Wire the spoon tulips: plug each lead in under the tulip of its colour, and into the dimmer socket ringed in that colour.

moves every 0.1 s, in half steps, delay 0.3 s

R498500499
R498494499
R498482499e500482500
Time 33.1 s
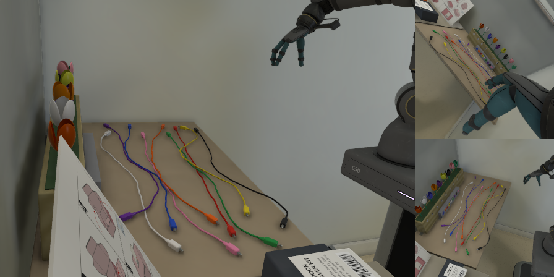C520 R568535537500600500410500456081t513490603i518589604m503590605e641482492

R497462500e500464500
R499442502e500448500
R499432502e500442500
R498432499e500440500
R498436499e500440500
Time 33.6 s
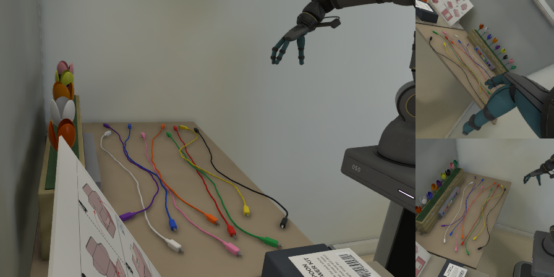C520 R568533537500600500410500456081t513490603i518589604m503590605e641480492

R498440499e500440500
R498448499e500440500
R498464499e499450502
hold
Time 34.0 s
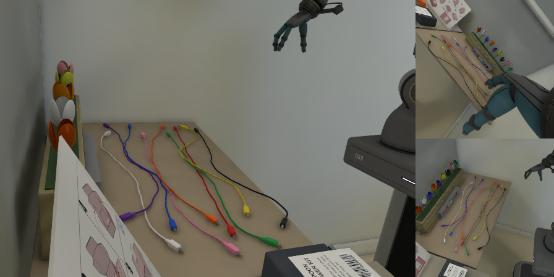C520 R568523537500600500410500456081t513490603i518589604m503590605e641472492

hold
hold
hold
hold
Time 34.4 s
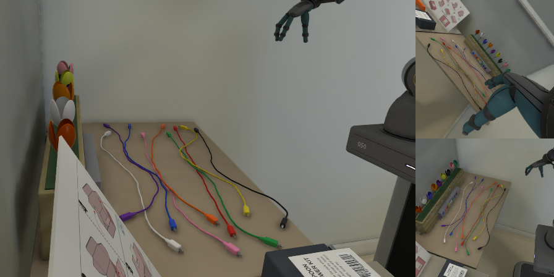C520 R568517537500600500410500456081t513490603i518589604m503590605e641464492

R495502493500500497500
R480512474499502494500
R460530439500506487500
R438550392501508480500
R422566343503510477500
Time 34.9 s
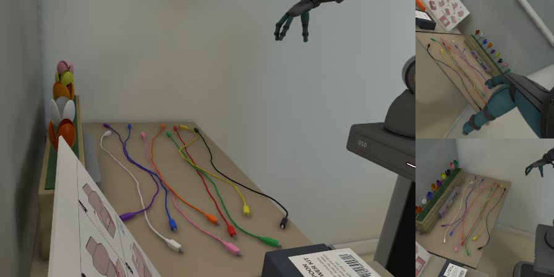C520 R568517537500600500410500456081t513490603i518589604m503590605e641463492

R416576297509512479500
R425580257511510486500
R443578228513506497500
R472570213508500509500e518500484
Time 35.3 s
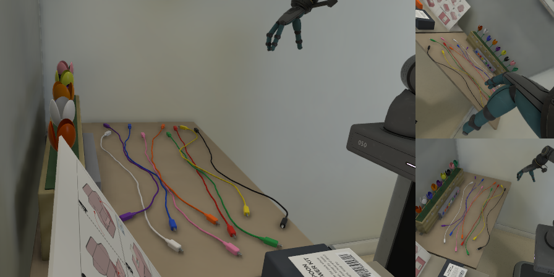C520 R559524521510599500409509460081t513490603i518589604m503590605e641463491

R500558213502494520500e522500489
R528546233494490523500e521500494
R544532270488486524500e518500497
R547522323485486519500
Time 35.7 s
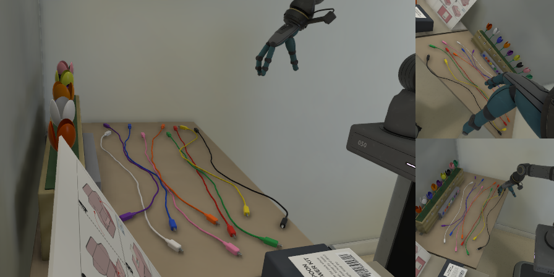C520 R551536483513599506408515464081t513490603i518589604m503590605e642463488

R537512385
R521506440
hold
hold
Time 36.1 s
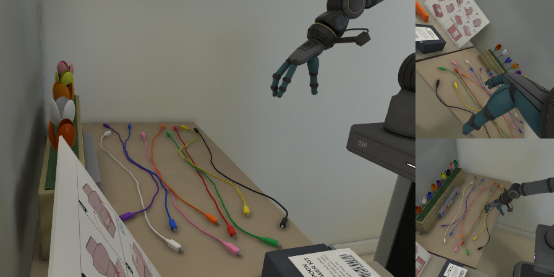C520 R556541449502600503409503458081t513490603i518589604m503590605e645463487

hold
hold
hold
hold
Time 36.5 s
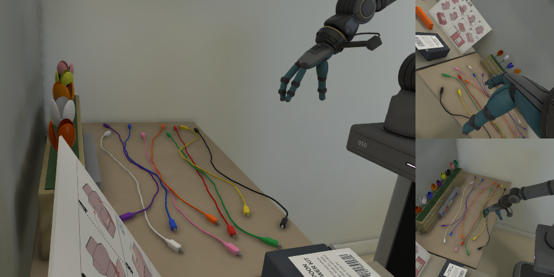C520 R558542443500600500410500456081t513490603i518589604m503590605e645463487

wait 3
B501498499
B506492497
R496500502 B514483494
B522472490
B529462487
R495500503 B535454484
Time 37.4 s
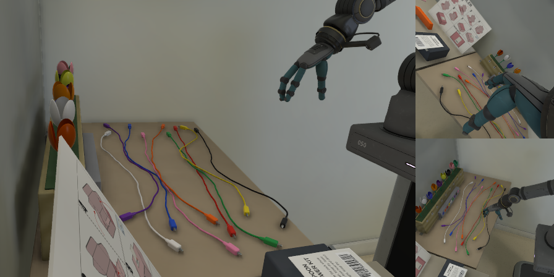C520 R557541444500600500410500456081t513490603i518589604m503590605e644463487

B539448482
B542445481
B542445481
B540448482
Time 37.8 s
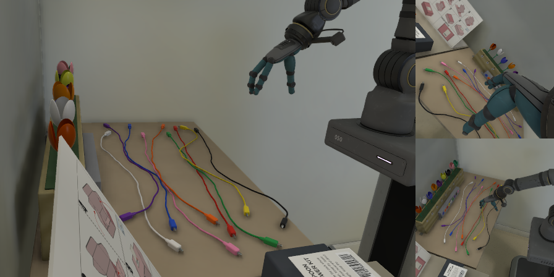C520 R539542456500600500409500459081t513490603i518589604m503590605e628463495

B536452483
B532458485
B526467488
B518477492
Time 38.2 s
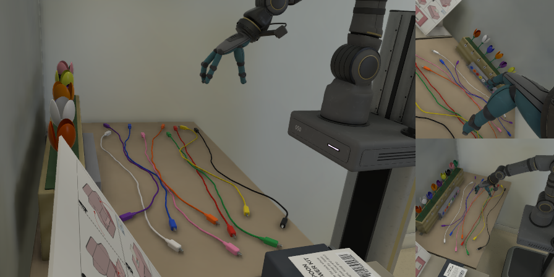C520 R513542474500600500407500464081t513490603i518589604m503590605e604463509

B509489496
hold
hold
hold
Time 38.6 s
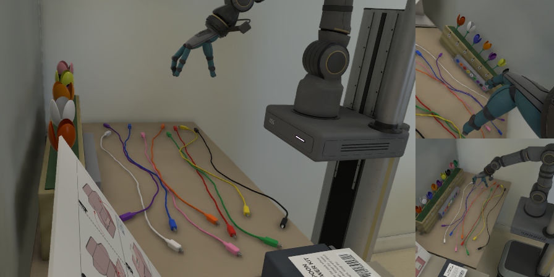C520 R496542488501600500405501467081t513490603i518589604m503590605e589463519

hold
hold
Rm500498500
Ri498500500m500483498
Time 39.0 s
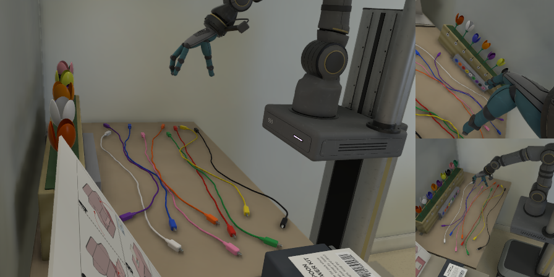C520 R496541488500600500405500468081t513490603i518589604m503590605e588463520

Ri496500500m500460486
Ri495500500m501451466
Rm502464461
Rm502484470
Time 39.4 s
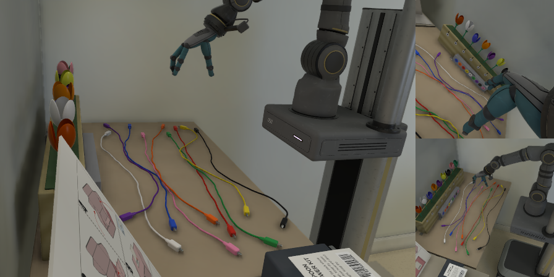C520 R496542488500600500405500468081t513490603i517589604m503581605e588463520

hold
Rm500499495
Rt500501500i500499500
R498506493498500499500t500506501i500493501
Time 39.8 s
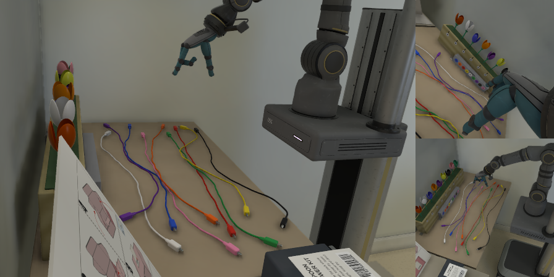C520 R496542488500600500405500468060t513490603i513587604m505537565e588463520

R498516480494500498500t500512501i500488501
R495532459488500495500t500515501i500490500
R493548440481500495500t500513500
R489564419478502489500t500512500i500494499
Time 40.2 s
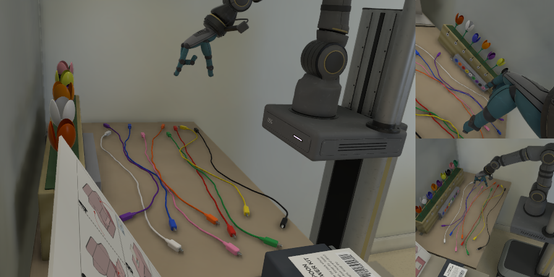C520 R496542488500600500405500468054t513493604i513581606m505536563e588463520

R488574405477502481500t500513500i500491500
R488580395478502477500t500513500i500489500
R488584392479502475500t500510500i500489500
R489586390479504478500t500508500i500489500
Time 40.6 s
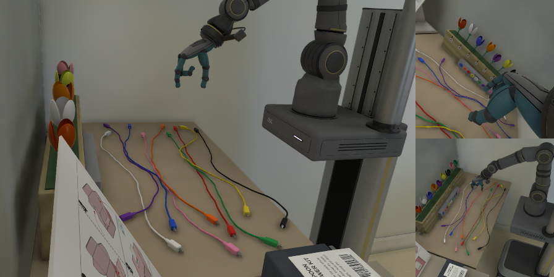C520 R495549478504600491405501468033t513508604i513572606m505536563e582463518

R489586390478504479500t500502500i500494500
R489586390478506482500t500503500i500495500
R489586390476506485500t500501499i500496499
R489586390473506488500t500508498i501489497m500500499
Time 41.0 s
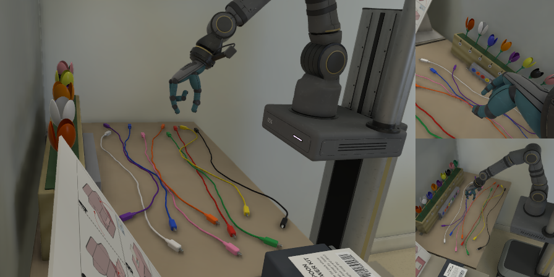C520 R494561462516597481406509469015t513520605i513559606m505536563e568467511

R491586391469504493500t500502500i500499500m500501500
R492586393465504495500t500505499i500495499m500500499
R492584393461504497500t499498501i499505501m500500501
R493578398459506500500t500499501
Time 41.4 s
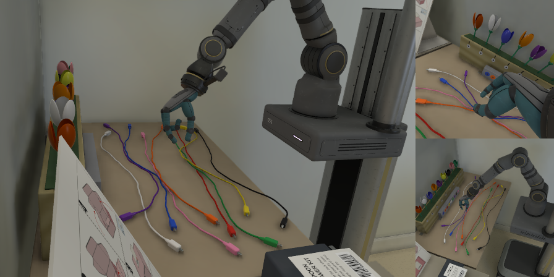C520 R492574445523592469406513470007t513524604i513551604m505536562e554474505

R491568407458506501500
R490554427459504505500
R491536448462504508500
R491520470471502507500
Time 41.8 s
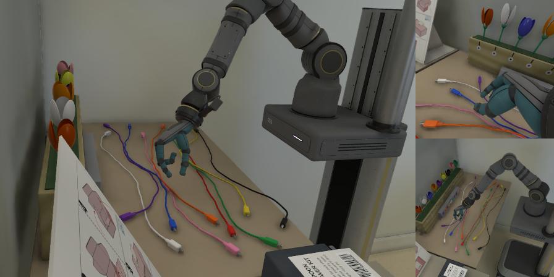C520 R492588428524585453405510469009t513524604i513554605m505536563e537490508

hold
hold
R498500499
hold
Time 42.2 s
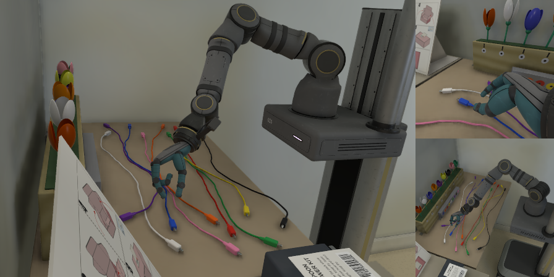C520 R491593420521576438405502469009t513524605i513555605m505536563e525510517

hold
R504504493
R506512484
R509524466
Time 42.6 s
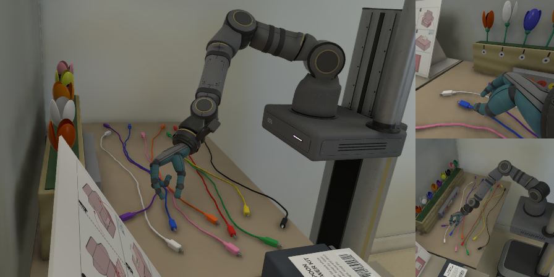C520 R490594419521574436405500470009t513524605i513555605m505536563e524514519

R513534456
R513542456
R511544465500502503500
R508536478
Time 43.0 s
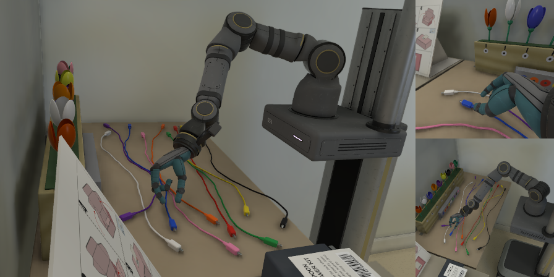C520 R491596416521574436405500469009t513524605i513555605m505536563e524515518

R503526490
R501514496500500500500
hold
hold
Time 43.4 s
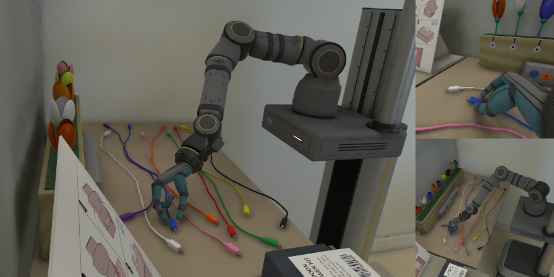C520 R493602411520574436405500470009t513524605i513555605m505536563e523521512

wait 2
Rt499506500i500496500
hold
Rt499506499i500496500
Rt500506499i501495500
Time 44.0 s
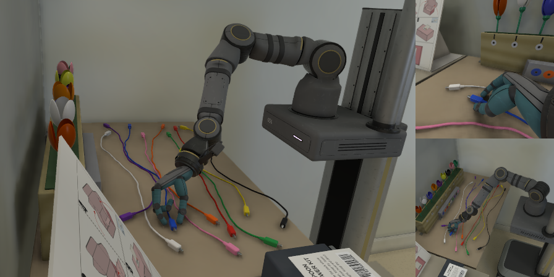C520 R493603411520574436405500470009t513524605i513555605m505536563e523523511

Rt500506499i501495500
Rt500504499i501497499m500500499
Rt500509497i501491497m500500498
Rt501515494i502485494m500500497
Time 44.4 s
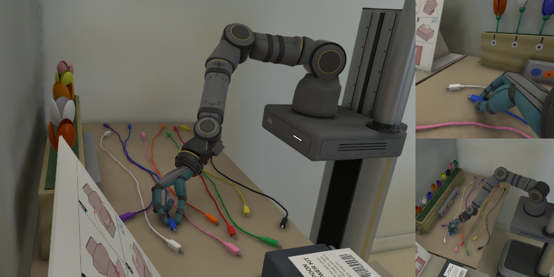C520 R493603411520574436405500470002t513529605i513551605m505536563e523523511

R499492502500502500500t501516493i502484493
R497476503498508499500t501514495i502486495m500500497
R498456506498518496500t500508498i501492497
R496442507496532492500m500500497
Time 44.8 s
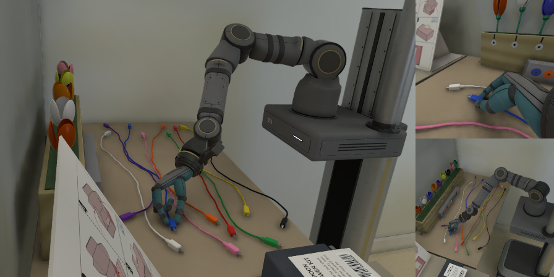C520 R493603411520574436405500470000t513531604i513550605m505537561e523523511

R490438515493548489500
R480446528493560486500t501509497m500500497
R469460541491570485500e507466504
R457472553493574484500e503482505
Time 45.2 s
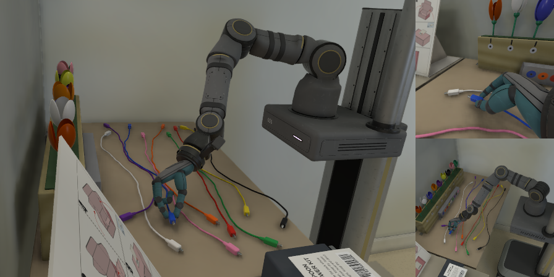C520 R492598411517574434403501477000t513530605i513550605m505537558e524519511

R449484559491576482500m500500498
R444490562491576482500
R442496564491578482500
R440496564491578482500m500501498
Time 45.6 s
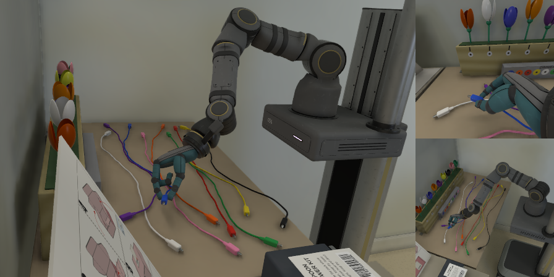C520 R488591416499570429401508509000t513531604i513550605m505537556e525512511

R441498560491578482500
R439502556491578482500
R439510546491576482500
R442520533493576484500e500546459
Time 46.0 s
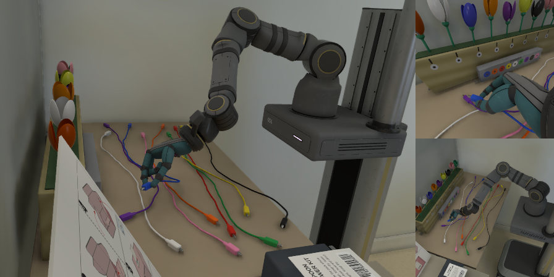C520 R479590425477568430413518546000t513531604i513550605m505537554e525513512

R449530518493570484500e503556446
R458534507494562485500e507562438
R467532502496548489500e510554446
R478524498498532493500t502510497i502489497
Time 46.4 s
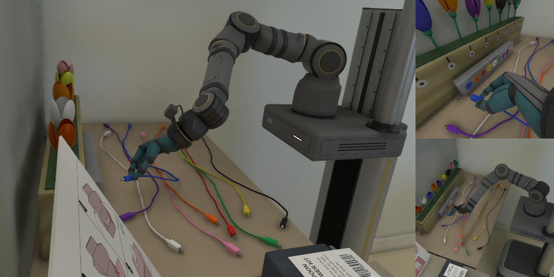C520 R469591433457568440439528575001t513531604i513550605m505538553e525516508

R487514497498520496500t502512496i502488496
R493508499t501508497i501491497
R497502500
hold
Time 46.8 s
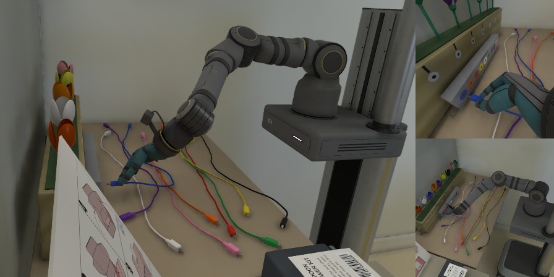C520 R463596434446570452465533588001t513531604i513550605m505538553e526524500

Rt501509497
hold
hold
hold
hold
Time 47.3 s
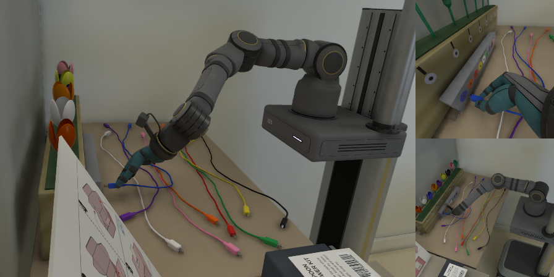C520 R462597433445570454469534589001t513530604i513550605m505538553e526526498

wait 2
R498496499500500497500
R495496496501500496500
R494496495502502494500
R494496495502502494500
R493496496
R490498497
R485498496
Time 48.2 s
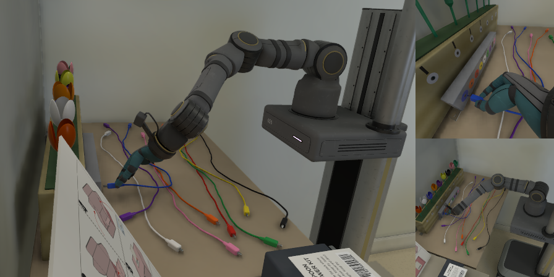C520 R461597433446571455470534589001t513530604i513550605m505538553e527527497

R487498494
R488498495
hold
Rt502511497i502490497
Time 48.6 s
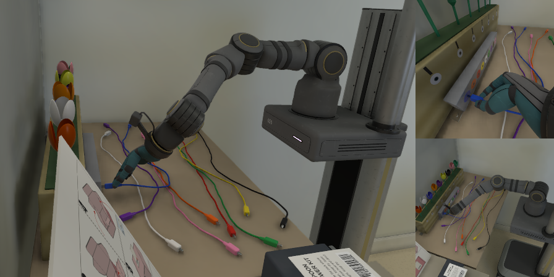C520 R460597432447572455471534589001t513530604i513550605m505538553e527528495

Rt502513496i502488496
Rt502514495i502486495
Rt503516494i503484493
Rt503518493i504481492
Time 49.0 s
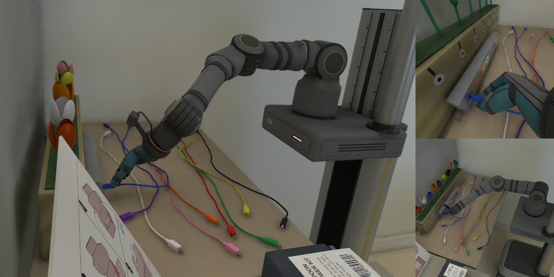C520 R459596432447572455471534589001t513531604i513550605m505538553e528528494

R494500498
R493500496
R489500494
R487500494
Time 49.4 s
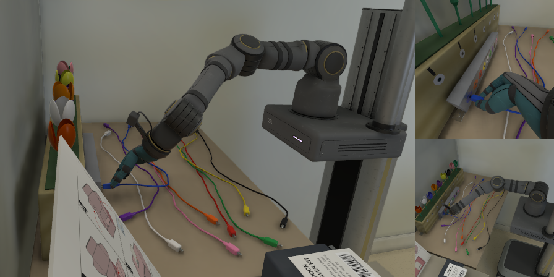C520 R459596432447572455471534589000t513531604i513549605m505538553e528528494

R487500494
R485498496
R488498495
hold
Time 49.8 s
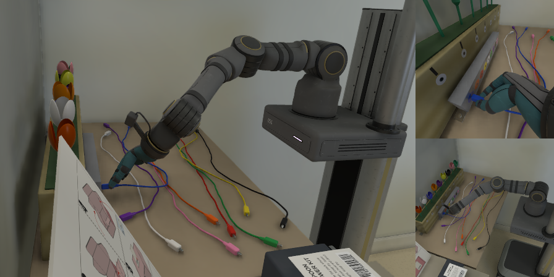C520 R458597431447572455471534590000t513531604i513550605m505538553e528529493

hold
hold
hold
R494500498t503509497i502490497
R498500499t500499500i500499500
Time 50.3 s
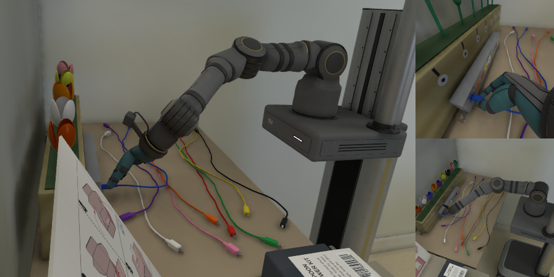C520 R458596431447572456471534590000t511532604i513550605m505538553e529530492

R502500501i500501500
R503498503t500498500i500501500
R506486508500498500500t500498500i500501500
R510470516502494501500t500497500i500502500
R518454522501486506500t500496500i500503499
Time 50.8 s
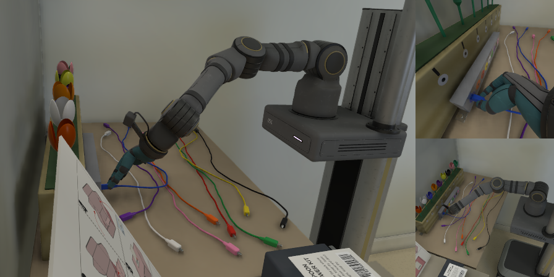C520 R458597431447572455471534589002t511531604i513552606m505538553e529530492

R531448528501476508500
R554456526501466511500t501496500i500501500m500498503
R575468522503458513500m500500505
R591482518503454515500m500500505e494442573
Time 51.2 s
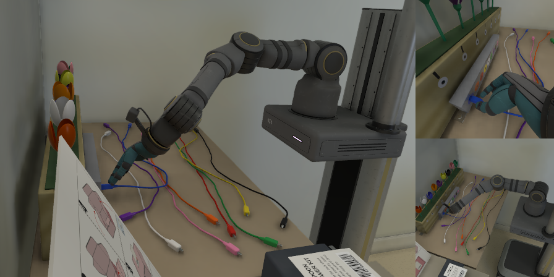C520 R459593432448572454469534589005t511528604i513554606m505538553e527526496

R601492516503454515500t501499500m500500503
R608496513501452514500m500500502
R609498512501452514500m500500502
R609498512503452515500
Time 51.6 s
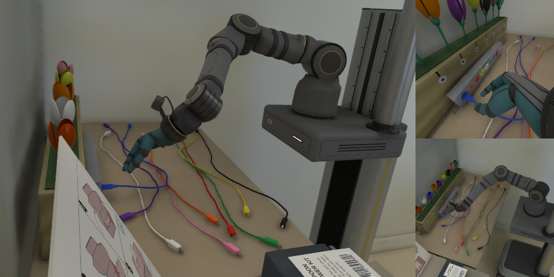C520 R468587435452569446450530582009t512524604i513556606m505537557e525515507

R608498511503452515500m500500502
R606498509503452515500m500500502e509472530
R607500508503452515500
R606506509501452514500m500500502
